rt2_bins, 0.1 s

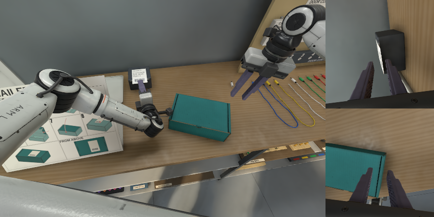R 559 -210 166, 1 14 -99, -9 -99 -14, 34. L 625 205 84, 89 44 -10, -10 -3 -99, 28. Base. Head 10 52. Camera 144 13 553, 61 11 -79, 17 -98 0

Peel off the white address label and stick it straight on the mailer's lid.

0 128 128 128 128 128 128 188 133 130 127 128 128 128 200 128 128 128 128 128
